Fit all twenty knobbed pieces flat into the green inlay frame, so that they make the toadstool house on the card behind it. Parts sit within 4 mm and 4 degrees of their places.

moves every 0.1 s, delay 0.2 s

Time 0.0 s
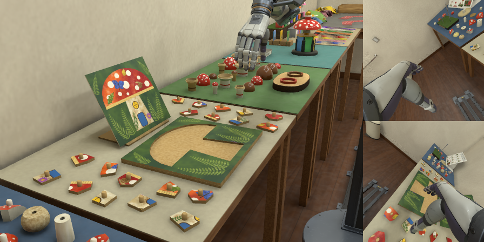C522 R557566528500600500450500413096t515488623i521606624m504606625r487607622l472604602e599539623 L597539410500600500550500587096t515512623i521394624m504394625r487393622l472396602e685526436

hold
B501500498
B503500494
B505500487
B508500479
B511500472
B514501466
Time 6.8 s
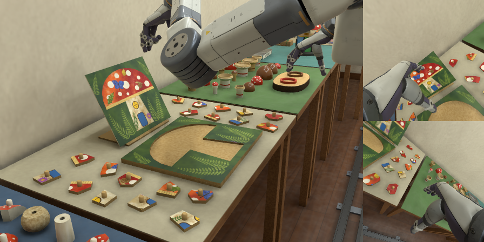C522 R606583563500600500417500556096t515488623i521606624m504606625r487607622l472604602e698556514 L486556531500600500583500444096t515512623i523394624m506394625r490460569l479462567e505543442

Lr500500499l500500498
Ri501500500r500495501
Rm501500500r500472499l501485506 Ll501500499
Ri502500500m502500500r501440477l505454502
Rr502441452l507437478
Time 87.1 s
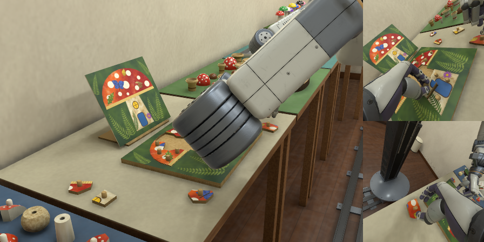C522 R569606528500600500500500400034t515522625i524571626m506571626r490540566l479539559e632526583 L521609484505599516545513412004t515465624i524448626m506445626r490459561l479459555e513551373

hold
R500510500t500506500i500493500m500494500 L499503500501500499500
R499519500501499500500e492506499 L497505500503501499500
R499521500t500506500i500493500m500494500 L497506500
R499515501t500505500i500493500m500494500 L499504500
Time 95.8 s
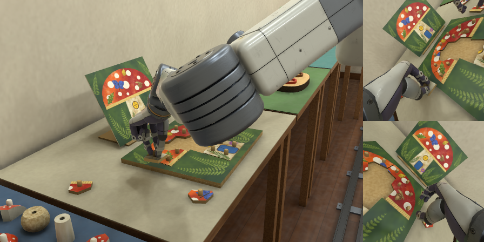C522 R524603536499600501409499541033t515523624i524571625m507571625r490540566l479539559e616541576 L486603462500600500545500411003t515466624i524450626m506445625r490459560l478460555e507534362

R552502542500530500500e540485507 L528500529500544499500
R546502536500526500500 L528500528500544499500e487503537
R536503528500520499500 L528500528501545500500
R524503520500514499500 L528500528501544500500
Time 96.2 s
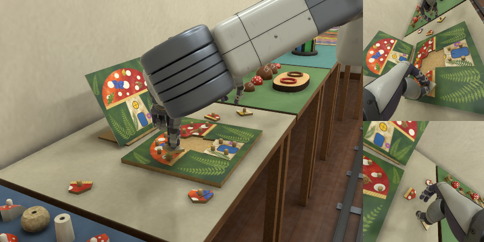C522 R546603554499600500434499575033t515523624i524571625m507571625r490540566l479539560e633535580 L497603473500600499485499401003t515466624i524450626m506445625r490459560l478460555e501531375

R514504512500509499500 L526501526500542499500
R506505505 L522502523500537499500
R502505502 L518505518500529500500
R500505500500500500500 L512508512500520500500
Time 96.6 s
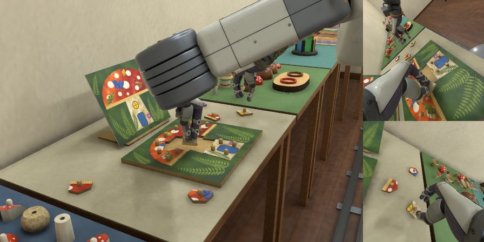C522 R554604560500600500448500586033t515523624i524571625m507571625r490540566l479539560e637533580 L507604483500600500437500422003t515466624i524450626m506445625r490459560l478460555e499535388

R500505499 L507510507500511500500
R500503499 L503511503500505500500
L501510501e501501504
L500508500
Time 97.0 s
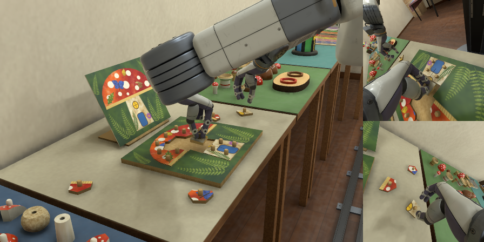C522 R555606561500600500449500586033t515523624i524571625m507571625r490540566l479539560e637534580 L512607489500600500416500446003t515466624i524450626m506445625r490459560l478460555e500539402

L500505500
hold
hold
R500500500 L500500500
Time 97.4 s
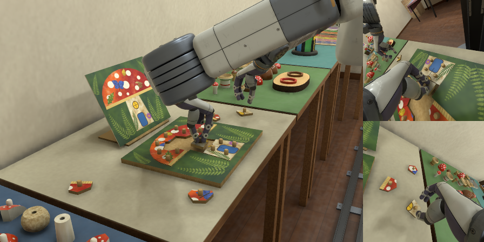C522 R555606561500600500449500586033t515523624i524571625m507571625r490540566l479539560e637534580 L513610489500600500415500447003t515466624i524450626m506445625r490459560l478460555e500539402

hold
hold
R500510500t500505500i499496500m500495500 L499503500500502500500
R500519500 L499506499500503500500
R500521500i500496500m500495500 L499507499
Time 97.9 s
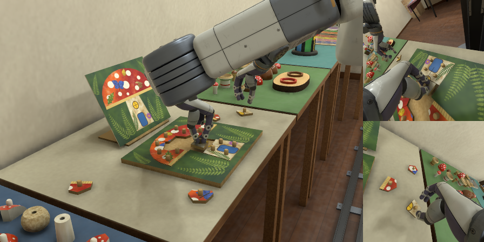C522 R555608561500600500449500586031t515524624i524570625m507570625r490540566l479539560e637534579 L512610489500600500415500447003t515466624i524450626m506445625r490459560l478460555e500539402

R500515500t500504500i500496500m500495500 L499506499
R500509500t500504500i500496500m500495500 L500504499
R500505500t500504500i500496500m500495500 L501502498
R500502500500501500500t500504500i500496500m500495500 L501501497
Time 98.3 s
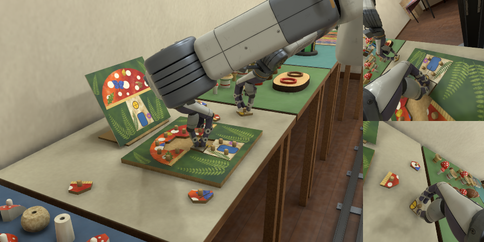C522 R555614561500600500449500586019t515529624i524564625m507563625r490540566l479539560e636537578 L512613489500600500414500449003t515466624i524450626m506445625r490459560l478460555e500540403

Rt500504500i500496500m500495500 L501500497
Rt500504500i500496500m500495500 L501500497
R500500500t500504500i500496500m500495500
Rt500504500i500496500m500495500 L500501499
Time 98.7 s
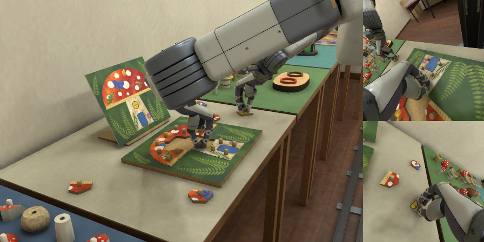C522 R555615561500600500450500587009t515534624i524560625m507557625r490540566l479539560e636538578 L513613488500600500414500449003t515466624i524450625m506445625r490459560l478460555e500540402

Rt499500500i500495500m500495500 L500501499500499500500
Rt500503499i500499500m500499499
Rt500505498i499499499m500499498r500501498l500500498
Rt500508498i499498499m500498499r500500497
